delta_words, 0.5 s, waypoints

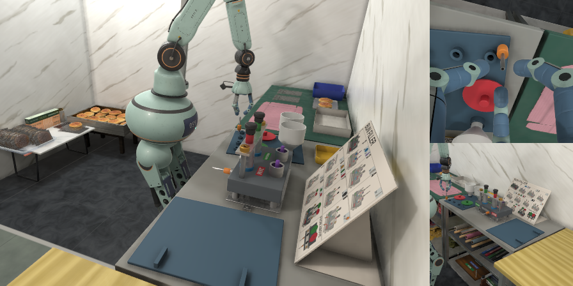R 144 429 1340, 1 100 -1, 61 0 80, 32, tips 0 -24 146, 20 12 146, -21 12 146. Base. Camera 543, 2 41 91, 100 -5 0

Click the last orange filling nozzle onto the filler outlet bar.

R right 1 down 18 away 1 tipaway 1 open 1t500499500i500500500m501500500 B500500500
